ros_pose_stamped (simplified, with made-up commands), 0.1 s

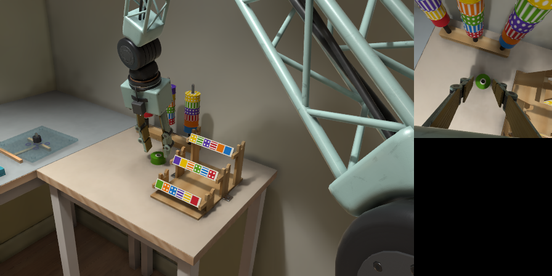R 765 -502 59, 5 -26 -97, -98 -19 0, 60. Base. Camera 100 252 596, 48 -76 -44, -83 -56 7
pose: {position: {x: 0.7645, y: -0.5022, z: 0.0593}, orientation: {x: 0.763, y: -0.632, z: 0.102, w: 0.085}}
gripper: {position: 0.0602}
base: {forward: 0.0000, left: 0.0000, turn_left: 0.000}

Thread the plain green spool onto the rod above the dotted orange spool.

pose: {position: {x: 0.7644, y: -0.5021, z: 0.0492}, orientation: {x: 0.763, y: -0.633, z: 0.101, w: 0.084}}
base: {forward: 0.0000, left: -0.0001, turn_left: 0.000}
